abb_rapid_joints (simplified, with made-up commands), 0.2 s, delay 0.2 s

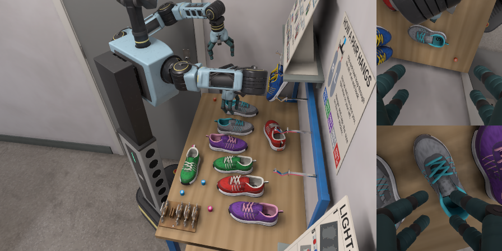R joints 98 65 -124 132 71 -73 -125, 341 -243 919, 2 -9 -100, -97 -26 0, 26, tips 19 -21 131, 19 21 131, -19 21 131, -19 -21 131. L joints 107 -9 -80 76 -84 100 -138, 399 -132 1179, 15 0 -99, -70 70 -10, 85, tips 18 51 131, 19 -50 131, -19 -50 131, -19 50 131. Torso joints 767. Base. Camera -472 -989 1835, 43 60 -67, 75 -65 -12
T_ROB_R: MoveAbsJ [98.1,65.3,-123.8,132.3,70.8,-72.6,-124.7], v10, fine, tool0;
T_ROB_R: g_MoveTo 26.1;
T_ROB_R: Set_thumb [18.6,-21.0,130.6];
T_ROB_R: Set_index [18.6,21.3,130.8];
T_ROB_R: Set_middle [-18.6,21.4,130.8];
T_ROB_R: Set_ring [-18.6,-20.9,130.9];
T_ROB_L: MoveAbsJ [106.6,-9.3,-80.3,75.9,-84.4,100.2,-138.4], v10, fine, tool0;
T_ROB_L: g_MoveTo 84.7;
T_ROB_L: Set_thumb [18.3,50.6,130.9];
T_ROB_L: Set_index [18.6,-50.3,131.2];
T_ROB_L: Set_middle [-18.6,-50.1,131.2];
T_ROB_L: Set_ring [-18.6,50.4,131.1];
Set_torso [767.1];
Set_base [0.0,0.0,0.0];

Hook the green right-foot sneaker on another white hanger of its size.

T_ROB_R: MoveAbsJ [98.1,65.3,-123.8,132.5,70.8,-72.6,-124.5], v300, fine, tool0;
T_ROB_R: g_MoveTo 25.9;
T_ROB_R: Set_middle [-18.6,21.4,130.7];
T_ROB_R: Set_ring [-18.6,-21.5,130.8];
T_ROB_L: MoveAbsJ [106.7,-9.2,-80.3,76.2,-84.4,100.2,-138.3], v300, fine, tool0;
T_ROB_L: g_MoveTo 84.9;
T_ROB_L: Set_thumb [18.3,50.7,130.9];
T_ROB_L: Set_index [18.6,-50.1,131.0];
T_ROB_L: Set_middle [-18.6,-50.3,131.2];
T_ROB_L: Set_ring [-18.6,50.2,131.0];
Set_base [-10.3,-8.1,-9.7];
